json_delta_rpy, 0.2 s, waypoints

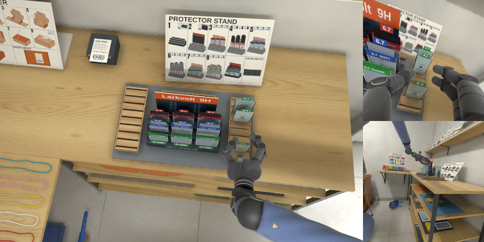R 886 -264 1046, 90 -13 -42, -2 -97 26, 39, tips 0 -31 176, 15 31 178, -15 31 178. Base. Camera 518 -47 2200, 36 0 -93, 1 -100 0

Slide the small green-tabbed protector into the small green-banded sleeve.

{"arm": {"position": {"x": 0.4, "y": -0.8, "z": -10.5}, "rotation": {"roll": 0.0, "pitch": 0.0, "yaw": 0.1}, "grip": 0.29, "thumb": {"thumb_x": 0.0, "thumb_y": -3.8, "thumb_z": 0.9}, "index": {"index_x": 0.0, "index_y": 1.6, "index_z": 0.1}, "middle": {"middle_x": 0.0, "middle_y": 1.4, "middle_z": 0.2}}, "base": {"forward": 0.0, "left": -0.1, "turn_left": 0.0}}
